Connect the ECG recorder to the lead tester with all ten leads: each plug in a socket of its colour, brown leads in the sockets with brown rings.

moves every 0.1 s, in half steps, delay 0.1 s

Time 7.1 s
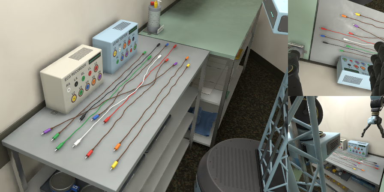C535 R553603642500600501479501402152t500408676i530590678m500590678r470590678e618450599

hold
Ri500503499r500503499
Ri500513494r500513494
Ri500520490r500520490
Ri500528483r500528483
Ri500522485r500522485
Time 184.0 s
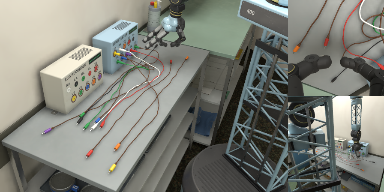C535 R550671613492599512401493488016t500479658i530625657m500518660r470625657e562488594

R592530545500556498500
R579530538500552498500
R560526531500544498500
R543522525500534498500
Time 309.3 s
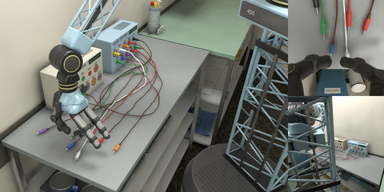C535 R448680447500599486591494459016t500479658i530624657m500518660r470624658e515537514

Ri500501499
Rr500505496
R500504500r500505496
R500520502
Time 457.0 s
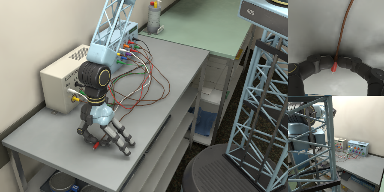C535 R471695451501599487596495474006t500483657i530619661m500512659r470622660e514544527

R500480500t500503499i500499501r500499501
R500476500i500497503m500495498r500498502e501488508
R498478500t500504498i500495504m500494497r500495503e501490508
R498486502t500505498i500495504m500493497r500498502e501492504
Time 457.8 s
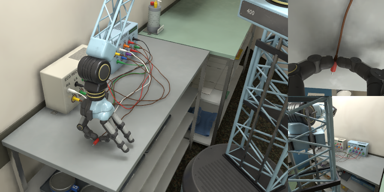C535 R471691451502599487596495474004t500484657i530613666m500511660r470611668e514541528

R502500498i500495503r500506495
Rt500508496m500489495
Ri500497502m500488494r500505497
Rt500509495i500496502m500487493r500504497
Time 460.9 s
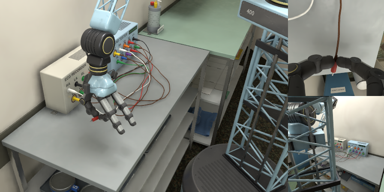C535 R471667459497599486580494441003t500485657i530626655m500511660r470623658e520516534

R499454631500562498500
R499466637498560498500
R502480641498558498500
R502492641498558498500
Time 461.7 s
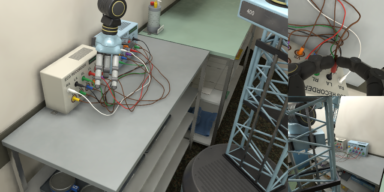C535 R472657514488599490507490401003t500485657i530626655m500511660r470623658e535493555

R507546588500548500500
R504548562500538500500
R499542538500524500500
R493530521502512500500
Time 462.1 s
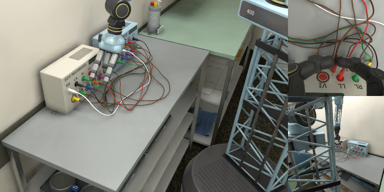C535 R474666533486599493472489405003t500485657i530626655m500511660r470623658e534496557

R495516507502504500500
hold
hold
hold
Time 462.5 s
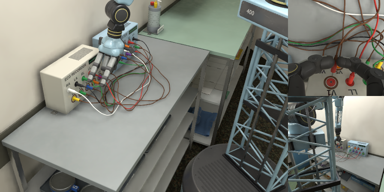C535 R473670536485599494467490406003t500485657i530626655m500511660r470623658e532499556

R487500506497496488500
R475500513493490479500e509554588
R470498520492492481500e508552576
R475498513
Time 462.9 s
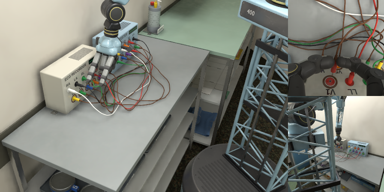C535 R470670538494599492470490405003t500485657i530626655m500511660r470623658e533506567

R480500505501500504500
R483504506504502514500
R483502508504502516500
R485494510503502512500
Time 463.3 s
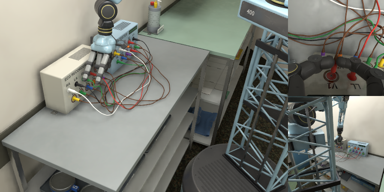C535 R466670540493599491470489405003t500485658i530626655m500511660r470623658e533507567

R485492510503500508500
R491494505
hold
hold
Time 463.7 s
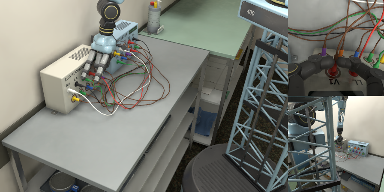C535 R464670541487599493470489405003t500485658i530626655m500511660r470623658e533505564

hold
hold
R489496505501500504500
R483494508503502506500
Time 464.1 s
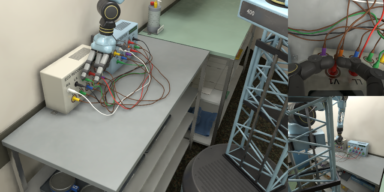C535 R464669541487599493470489405003t500485658i530626655m500511660r470624658e533504564

R477492509503502506500
R475494509503500506500
R477494511501500504500
Rr500506494
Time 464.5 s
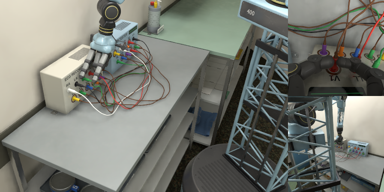C535 R462669542484598494470490405003t500484658i530626655m500511660r470624658e532503562

Rr500507493
hold
R486494504t500509494m500487493r500503497
R492494501t500503498m500495498r500499501
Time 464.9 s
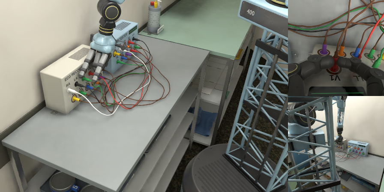C535 R462669542484598494470490405003t500484658i530626655m500511660r470629653e532503562

R498494500t500499500m500500501r500497503
R500496500m500501500
R502498498500500500500t500499500
R505504495503502506500m500501499
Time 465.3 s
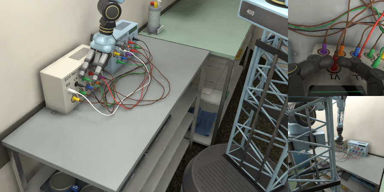C535 R462669542483598494470490405006t500483659i530626655m500512661r470626656e532503561

R509508495504502514500t500497500m500503500
R515512492506504517500t500496500m500507500
R515508494506504517500t500496499i500499501m500507499r500499501
R508502497503502512500t500498499m500504499
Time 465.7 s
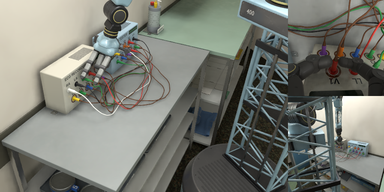C535 R464670540473596498469489405015t500479659i530626655m500517660r470626656e529499545

R502498500503500506500t500500499m500501500
Rt500501500
hold
Rt500502500m500499500
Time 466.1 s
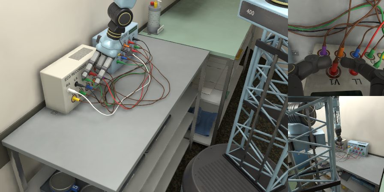C535 R464670541470595499470489405016t500479658i530625656m500519660r470625657e528498541

Rt500505500m500495500
R500500502
Rt500504500m500495500
Rt500504500m500495500
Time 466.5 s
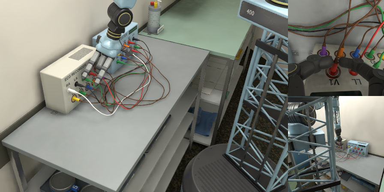C535 R464670540470595499470489405008t500483658i530625656m500514660r470625657e528498540

Rt500498500m500495500
Rt500503497i500498502m500493496r500499501
Rt500512492i500494506m500481487r500496504
Rt500520486i500493506m500471477r500492507
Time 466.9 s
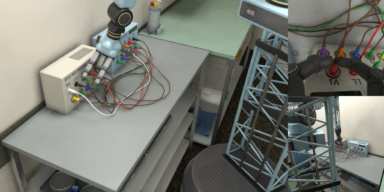C535 R465670540470595499470489405004t500484657i530624657m500511660r470625657e528498540

Rt500521485i500493506m500469475r500491507
Rt500522485i500492506m500468474r500492507
Rt500522486i500492506r500492506
Ri500492506r500492505
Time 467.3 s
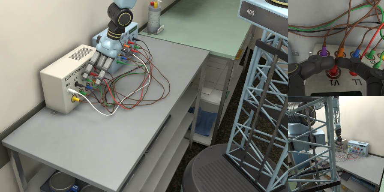C535 R465670541470596499469489405001t500486657i530614666m500510659r470614666e528498540

Rt500522485i500492505m500467474r500492505
Ri500492505r500493504
R498498498i500494504m500466473r500492504
R496498499t500522485i500493504r500492504
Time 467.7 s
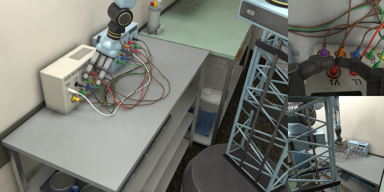C535 R465670540470595499469489405001t500486657i530605671m500510659r470607670e528498541

R490496501i500495502r500492505
R486496504t500523484i500498501r500492505
R483496506i500497501
R479498507i500496502r500494503
